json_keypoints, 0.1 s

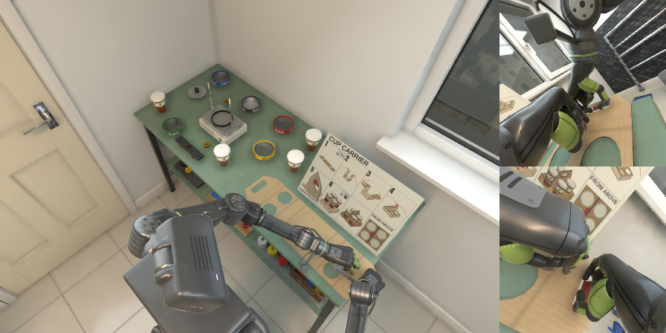R 524 -277 -4, 0 0 -100, 100 -2 0, 11, tips 17 28 107, 18 64 108, 6 44 64, -10 42 58, -21 41 52. L 524 -223 23, 22 -54 -81, -31 75 -59, 0, tips 21 -44 80, 17 -47 124, 7 -44 75, -10 -40 66, -22 -38 60. Base. Camera -12 -273 1266, 40 43 -81, 71 -70 -3
{"right": {"points": [524.0, -277.1, 116.4, 508.5, -276.8, -3.6, 539.6, -277.5, -3.6], "thumb": [17.3, 27.9, 106.6], "index": [17.7, 63.6, 107.5], "middle": [6.2, 44.4, 64.0], "ring": [-10.2, 41.9, 57.7], "little": [-21.5, 41.0, 52.3]}, "left": {"points": [496.9, -158.3, 120.0, 520.7, -215.9, 16.9, 527.0, -230.8, 28.6], "thumb": [20.9, -44.2, 80.5], "index": [17.4, -46.6, 124.1], "middle": [6.6, -44.0, 74.6], "ring": [-9.8, -39.6, 66.4], "little": [-21.8, -38.4, 59.6]}, "base": [0.0, 0.0, 0.000]}

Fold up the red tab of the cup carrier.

{"right": {"points": [524.5, -277.8, 118.4, 506.5, -277.6, -1.7, 543.0, -278.5, -1.6], "thumb": [17.3, 22.9, 106.7], "index": [17.7, 67.6, 106.5], "middle": [6.2, 43.9, 64.6], "ring": [-10.3, 40.4, 57.7], "little": [-20.9, 40.5, 52.4]}, "left": {"points": [497.3, -158.6, 119.4, 521.1, -216.3, 16.4, 527.4, -231.2, 28.1], "thumb": [20.9, -44.5, 80.5], "index": [16.8, -47.6, 124.8], "middle": [6.6, -44.0, 74.5], "ring": [-9.8, -39.9, 66.6], "little": [-21.7, -38.5, 59.8]}, "base": [0.0, 0.1, 0.000]}
